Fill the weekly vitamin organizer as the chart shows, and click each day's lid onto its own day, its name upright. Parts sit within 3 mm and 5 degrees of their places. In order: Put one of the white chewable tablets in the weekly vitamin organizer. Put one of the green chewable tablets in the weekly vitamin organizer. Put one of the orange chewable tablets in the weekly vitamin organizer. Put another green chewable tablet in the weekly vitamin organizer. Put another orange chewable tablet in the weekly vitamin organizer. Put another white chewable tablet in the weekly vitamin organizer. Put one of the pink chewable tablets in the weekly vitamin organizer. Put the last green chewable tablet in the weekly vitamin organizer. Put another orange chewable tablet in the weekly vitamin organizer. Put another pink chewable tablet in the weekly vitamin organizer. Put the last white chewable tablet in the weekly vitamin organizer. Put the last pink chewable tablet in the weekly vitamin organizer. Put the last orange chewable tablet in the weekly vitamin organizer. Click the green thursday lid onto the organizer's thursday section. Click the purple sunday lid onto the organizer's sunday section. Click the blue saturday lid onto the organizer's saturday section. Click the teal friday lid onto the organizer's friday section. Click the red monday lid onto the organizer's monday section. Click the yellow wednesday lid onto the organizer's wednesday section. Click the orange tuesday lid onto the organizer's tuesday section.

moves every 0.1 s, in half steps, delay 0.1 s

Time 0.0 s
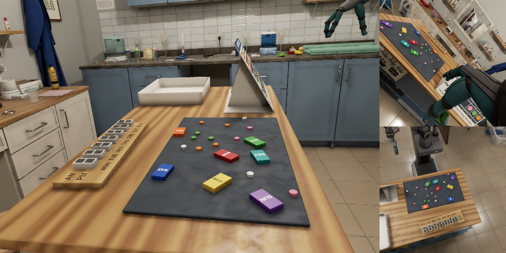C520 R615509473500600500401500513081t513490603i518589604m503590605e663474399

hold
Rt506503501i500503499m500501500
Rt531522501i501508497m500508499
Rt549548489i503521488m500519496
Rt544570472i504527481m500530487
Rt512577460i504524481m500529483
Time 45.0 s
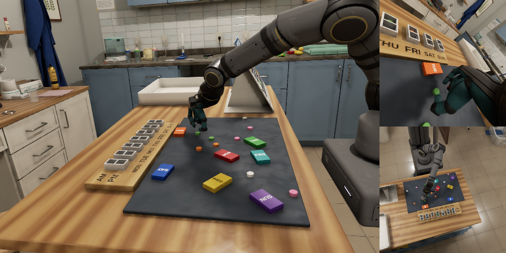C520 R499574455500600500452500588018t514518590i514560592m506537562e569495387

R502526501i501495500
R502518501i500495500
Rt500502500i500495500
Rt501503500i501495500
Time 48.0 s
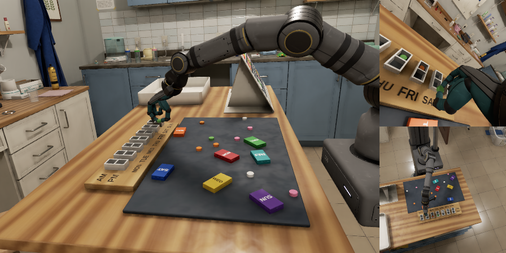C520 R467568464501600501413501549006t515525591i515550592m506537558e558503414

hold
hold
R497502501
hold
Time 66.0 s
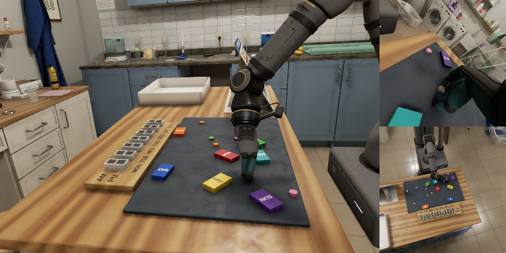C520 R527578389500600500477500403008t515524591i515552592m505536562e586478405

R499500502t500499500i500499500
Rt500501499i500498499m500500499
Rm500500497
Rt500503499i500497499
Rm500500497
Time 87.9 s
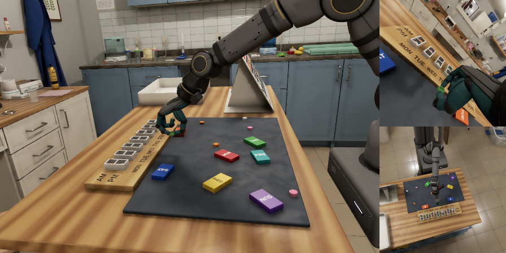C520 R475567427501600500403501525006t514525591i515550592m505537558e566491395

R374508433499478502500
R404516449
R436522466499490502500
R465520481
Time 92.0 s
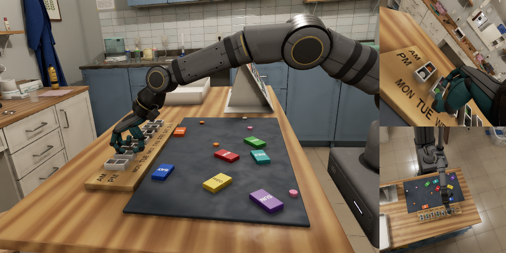C520 R453572415500600500401500513014t514520591i515555592m505537558e554507395

Rt500501499i499503499m500500503
Ri500500499
Ri500498500m500500502
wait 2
R512482503t500497500i500503500
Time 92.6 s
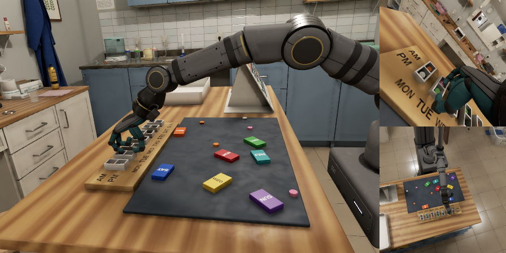C520 R453572415500600500401500513015t514520590i514559591m505537562e554507395

R531466510500498500500
R573464523500492500500
R616472536500488500500
R654484544498484499500
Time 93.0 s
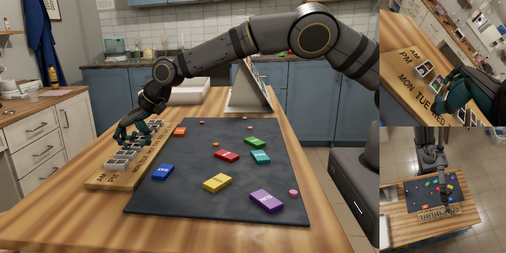C520 R459568417500600500401500512019t514518590i514562591m505537562e557502395

R674492547500480500500
R685498548499480497500e627406541
R687500549501478498500e624424533
R677508546501480498500
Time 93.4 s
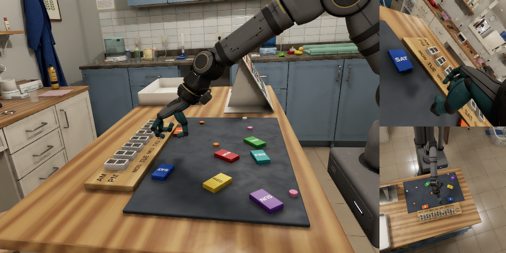C520 R484567425499600500400499502020t514517590i514562591m505537562e574485402

R659518542501482498500
R620532531499486497500
R580542522
R542536513
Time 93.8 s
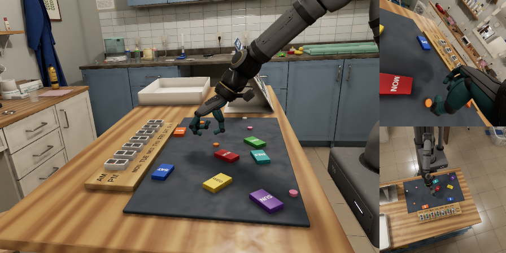C520 R507570431499600500400499493020t514517590i514562591m505537562e589477405

hold
R507510503
hold
hold
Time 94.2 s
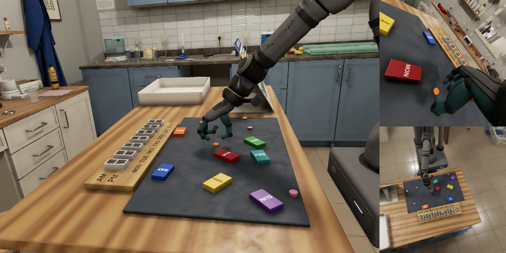C520 R511573432500600500400500492020t514517590i514562591m505537562e590477406

hold
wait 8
R498512499t500505500i500495500
R498524499
R498530499
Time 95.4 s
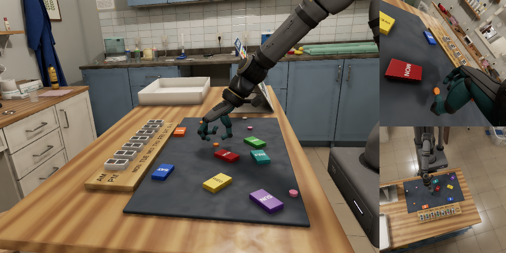C520 R511574432500600500400500492017t514519590i514560591m505537562e590478406

R499528502i500496500
Ri500496500
Rt500501500i500496500
R500504500t501502500i501495500
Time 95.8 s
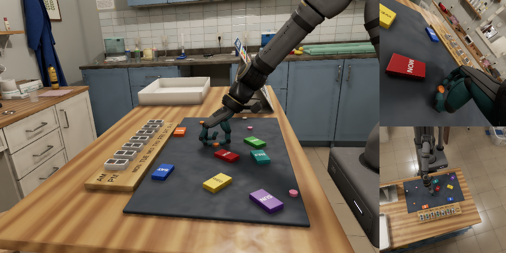C520 R511578432500600500400500492011t514523590i515555591m505537562e588479408

Rt501503500i501495500
Rt501504500i501495500
Ri500495500
Rt500500499i500499499m500500499
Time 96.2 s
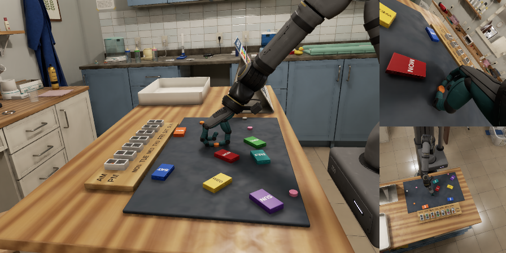C520 R511578432500600500400500492007t515525591i515551592m505537562e587479408

Rt500500499i500499499m500500497
hold
Rt500503499i500497499m500500497
Rm500500498
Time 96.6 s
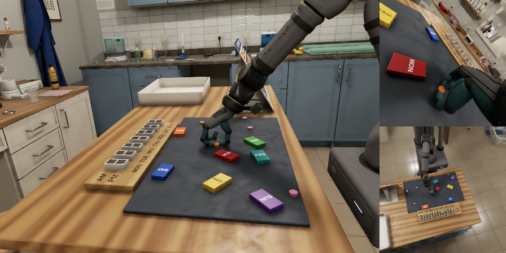C520 R511578432500600500400500492007t515524590i515550591m505537560e587479408

Rm500500498
hold
hold
R497478501
R489458499500502500500
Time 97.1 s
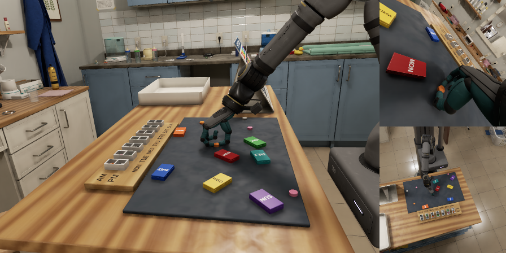C520 R511578432500600500400500492006t515525590i515550591m505537558e587479408

R459438499500506500500
R422436497500514500500
R381450496500522500500
R353468494500530500500
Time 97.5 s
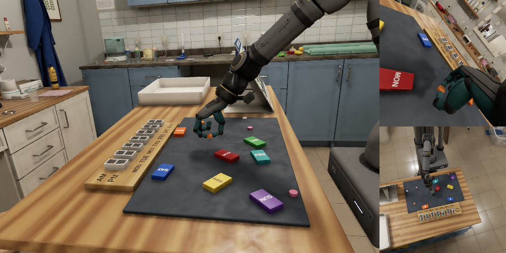C520 R505570431500600500400500496006t515525590i515550591m505537558e588478406

R336484493502534501500
R328494491502536501500
R325498492501536503500
R328500491501534503500
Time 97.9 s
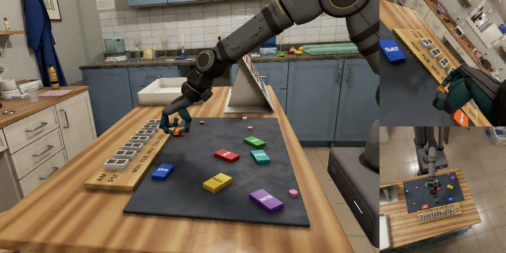C520 R480567431501600499401501513006t515525590i515550591m505537558e574485403

R341502491501532503500
R360506488501528503500
R395516489501520503500
R429524491501512503500
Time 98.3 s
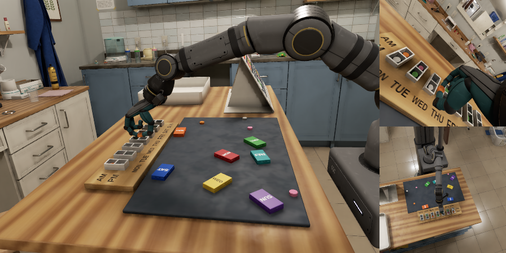C520 R456567430501600499404501529006t515525590i515550591m505537558e556503398

R460522495
hold
hold
hold
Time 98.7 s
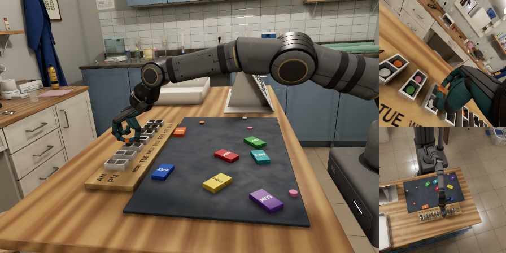C520 R450570429500600500406500533006t515525590i515550591m505537558e550516400

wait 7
R501498503
hold
hold
hold
hold
hold
R502504501
R502508501
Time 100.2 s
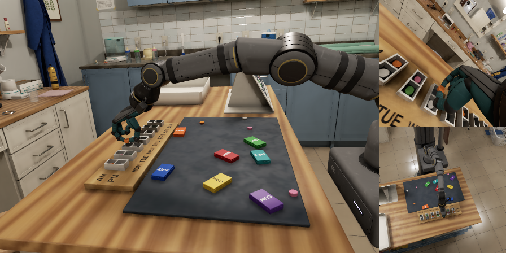C520 R450570429500600500406500533006t515525590i515550591m505537558e550516400

R503510499
R503510499
hold
hold
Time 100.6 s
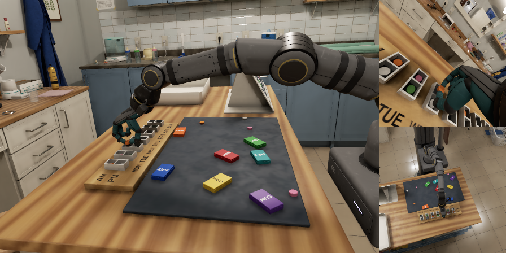C520 R450572429500600500406500533006t515525590i515550591m505537558e550516400

hold
hold
Rt499501500
Rt500501500i500499500
Rt500499500i500501500
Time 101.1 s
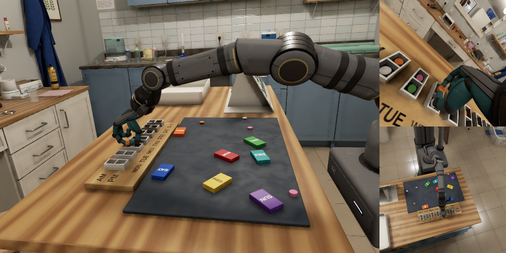C520 R450572429500600500406500533006t515525590i515550591m505537558e550516400

Rt500498500
Rt500498500i500502500
Rt500497500i500503500
Rt499495500i499507500m500500501
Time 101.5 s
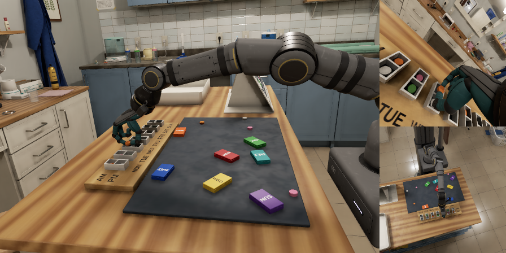C520 R450572429500600500406500533008t515523590i515551592m505537558e550516400

Rt499497500m500500503
Rt500499500m500500504
hold
hold
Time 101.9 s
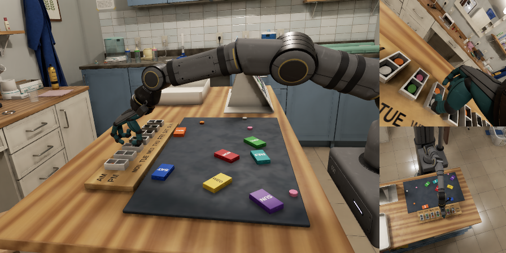C520 R450572429500600500406500533015t514520590i514558592m505537560e550516400

Rm500500501
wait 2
R510482493t499497500i499503500
R520468485500494500500
R544464467500476500500i500503500
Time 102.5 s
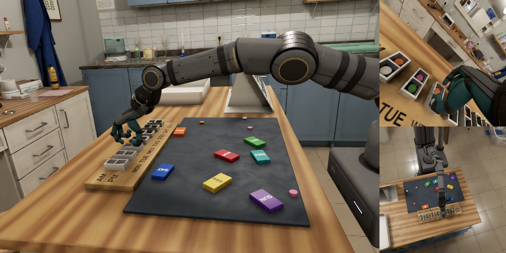C520 R450571428500600500406500533017t514519590i514560592m505537562e550515399

R566472449501456498500
R585484431501438498500e566394500
R595492418501426498500e573400514
R599496414500420500500e574414525
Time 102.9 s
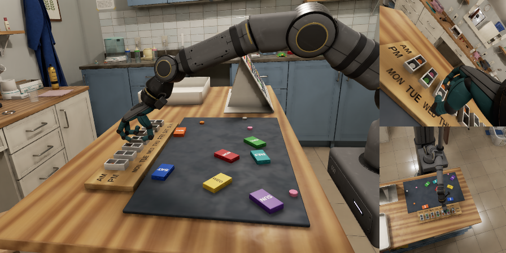C520 R460567421500600500401500512020t513517590i514562592m505537562e557502398

R602498413500418500500
R604498414500418500500
R604498414500418500500
R603498415498418499500
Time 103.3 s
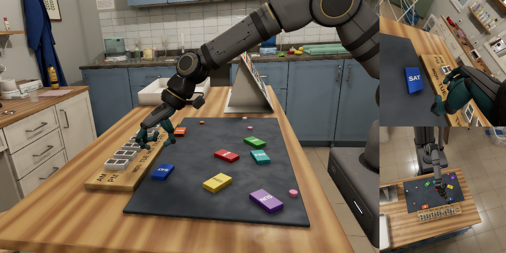C520 R475567408500600501405500470020t513517590i514562592m505537562e568490401

R603498415498416499500
R602498417498416499500
R604498418499418497500
R605498421499418497500
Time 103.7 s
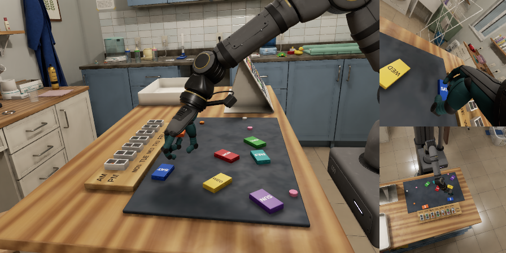C520 R493567393499600501430500429020t513517590i514562592m505537562e577483404

R606500423499418497500
R609500427499418497500
R610500429498418499500
R612498433498418499500
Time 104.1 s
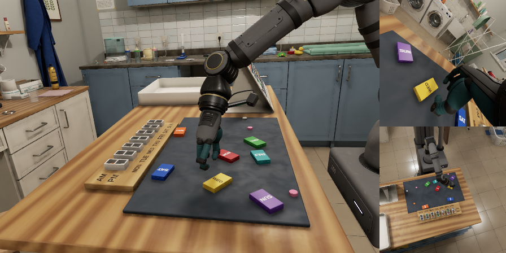C520 R507567383499600501461501408020t513517590i514562592m505537562e581481403

R614500438499418497500
R618500444499418497500
R622500451499418497500
R621508463499424497500
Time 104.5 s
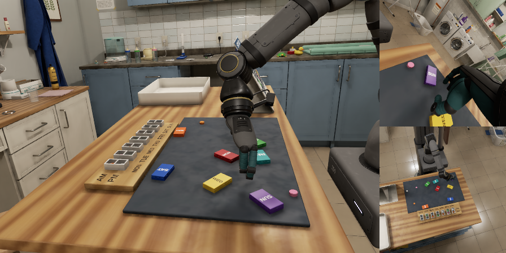C520 R524567373499600501502501400020t513517590i514562592m505537562e586478401

R614518473499432497500
R589530484499452497500
R563538492
R537532497
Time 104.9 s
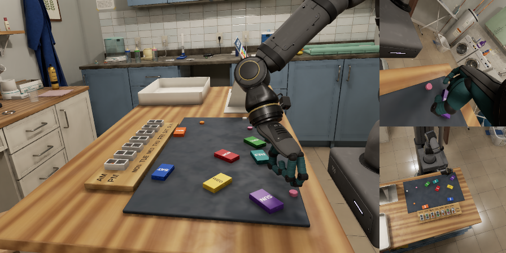C520 R541570368499600500535500406020t513517590i514562592m505537562e591476398

hold
hold
hold
hold
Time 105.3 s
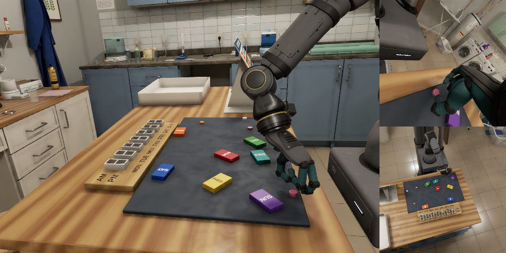C520 R544573368500600500538500407020t513517590i514562592m505537562e591476398

hold
hold
hold
R497500501
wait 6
R498510504t501505500i500495500
R498522504
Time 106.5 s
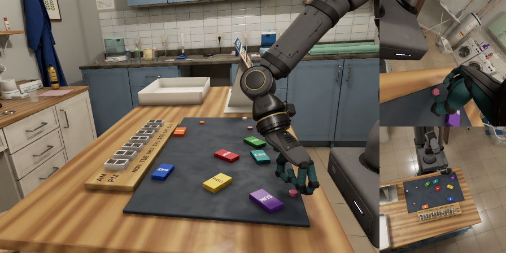C520 R544574368500600500538500407019t514518590i514561592m505537562e590476398

R497528505i501495500
R498526504i501495500
Ri501495500
Rt500501500i500495500
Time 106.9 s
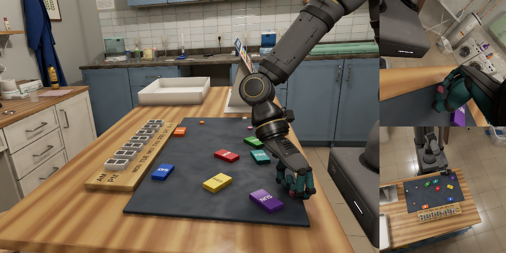C520 R544577369500600500538500407011t514522590i515555592m505537562e588477399

Rt500502500i500495500
Rt500503500i500495500
Rt500504500i501495500
Rt500499500i500499500
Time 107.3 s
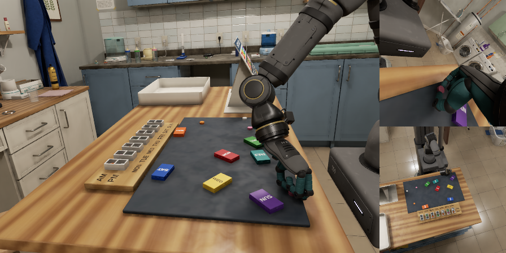C520 R544578369500600500538500407007t514524591i515550592m505537562e587478399

Rt500501499i500498498m500500499
R499502502m500500497
Rt501503499i501497499
Rm500500497
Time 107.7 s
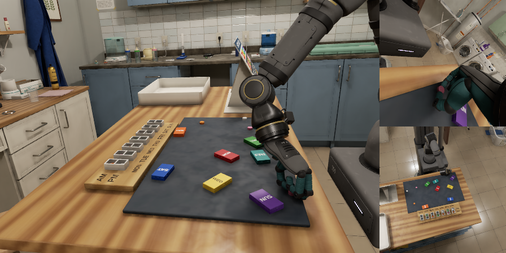C520 R544578369500600500538500407006t514524590i515549591m505537560e587478399

Rt500502499
Ri500497499
Rm500500499
hold
R500496500
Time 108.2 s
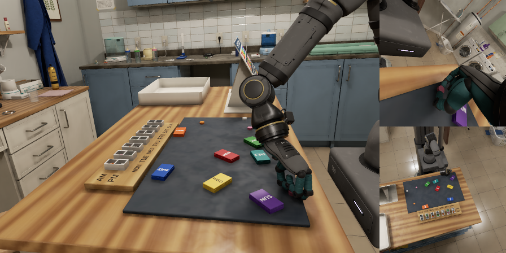C520 R544578369500600500538500407006t515525590i515549592m505537558e587478400

R500474500
R500448500
R499432502
R499430502
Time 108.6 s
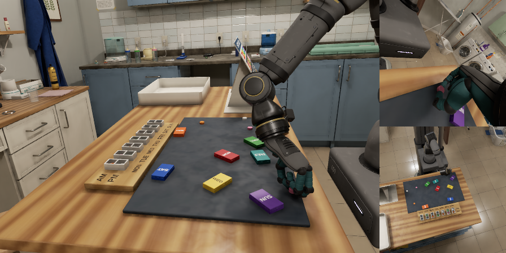C520 R544575369500600500538500407006t515525590i515550592m505537558e589477399

R499448502
hold
hold
hold
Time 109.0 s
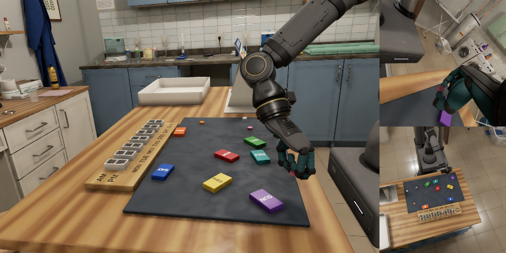C520 R544566369500600500538500407006t515525590i515550592m505537558e595475397

hold
hold
B500497500
B500486500
B500472500
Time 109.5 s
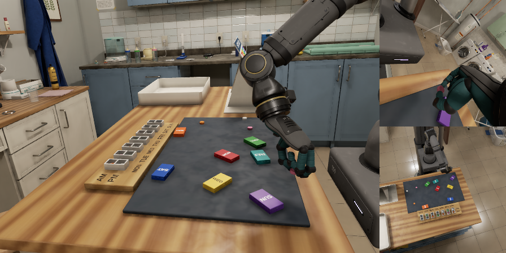C520 R544566369500600500538500407006t515525590i515550592m505537558e595475397

B500457500
B500447500
B500440500
B500438500
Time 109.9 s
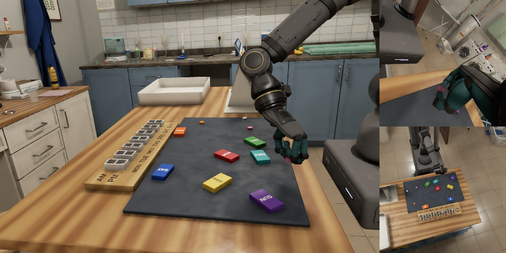C520 R546566385500600500538500407006t515525590i515550592m505537558e597475413

B500440500
B500447500
B500457500
B500470500
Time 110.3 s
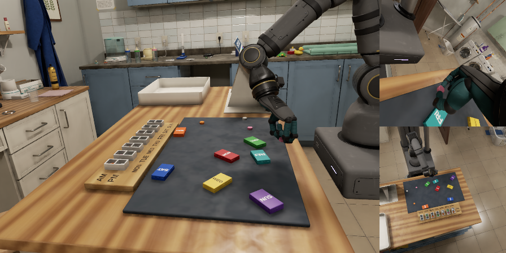C520 R550566409500600500538500407006t515525590i515550592m505537558e601475437

B500485500
hold
hold
hold
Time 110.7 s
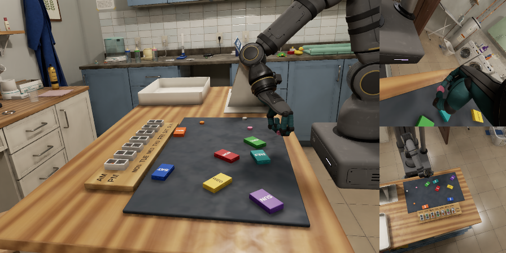C520 R551566417500600500538500407006t515525590i515550592m505537558e602475445

hold
R478502499500508500500
R453506496500516500500
R420506501500536500500
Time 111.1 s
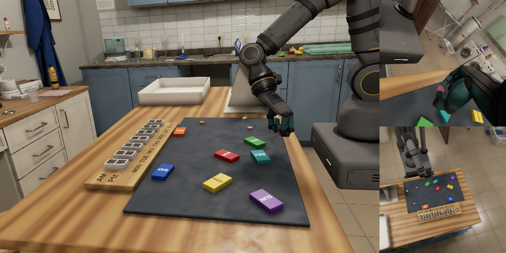C520 R551566417500600500537500407006t515525590i515550592m505537558e602475445

R396506505500552500500
R381502515500568500500
R374500525500576500500
R371500537499582502500
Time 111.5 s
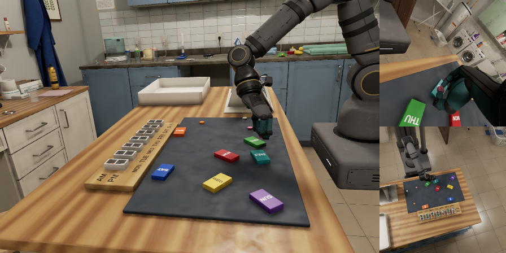C520 R537567417501600500516500401006t515525590i515550592m505537558e595477448

R372500544499582502500
R373500551499584502500
R375498557499584502500
R376498559501584503500
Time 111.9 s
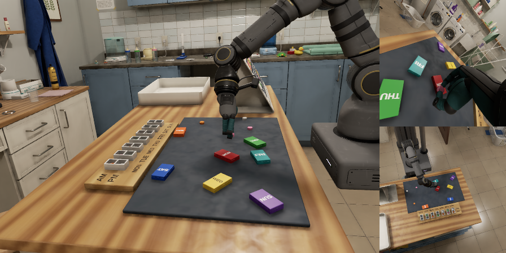C520 R518567422501600500474500403006t515525590i515550592m505537558e589481450

R378498563501584503500
R378498563501584503500
R379498567499584502500
R379498567499584502500
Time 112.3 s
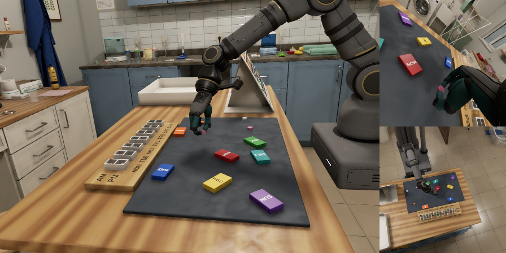C520 R499567431501600500435501424006t515525590i515550592m505537558e583484451

R379500567501584503500
R379500566501584503500
R381500566501582503500
R387498563501578503500
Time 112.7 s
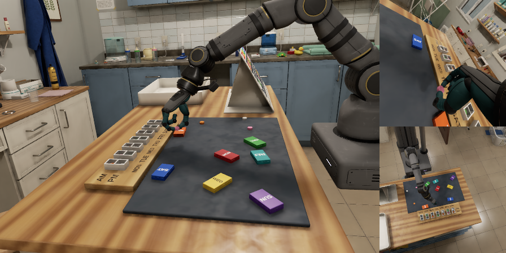C520 R481567442501600500409501459006t515525590i515550592m505537558e575490448

R398500559501570503500
R418506544501552503500
R439514531501534503500
R465512519
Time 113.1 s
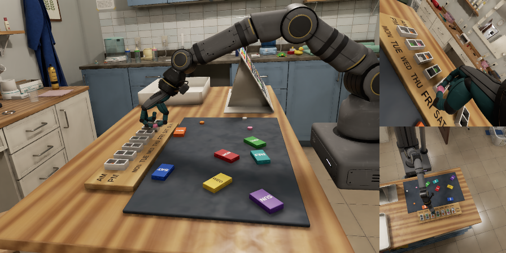C520 R465568451501600499400501495006t515525590i515550592m505537558e565501442

R482508511
hold
R498502504502502501500
R499500502
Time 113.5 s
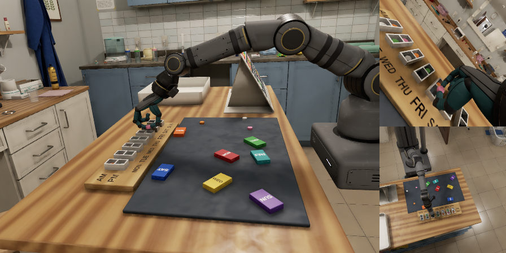C520 R460569453500600499400500503006t515525590i515550592m505537558e562506442

hold
hold
hold
hold
hold
